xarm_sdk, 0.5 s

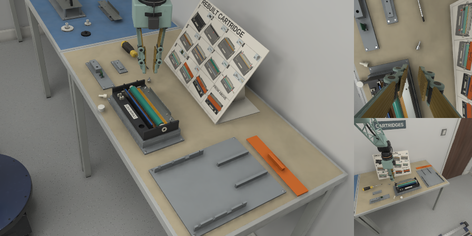R 706 -277 109, -1 -2 -100, 94 -35 0, 27. Base. Camera 197 -1220 818, 43 62 -66, 86 -50 8
arm.set_servo_cartesian([705.7, -277.4, 109.5, 180.0, 1.0, 69.8])
arm.set_gripper_position(130)
base.move(0.0, 0.0, 0.0)

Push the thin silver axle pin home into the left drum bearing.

arm.set_servo_cartesian([729.3, -237.5, 58.1, 179.8, 0.1, 64.0])
base.move(0.0, 0.1, 0.0)
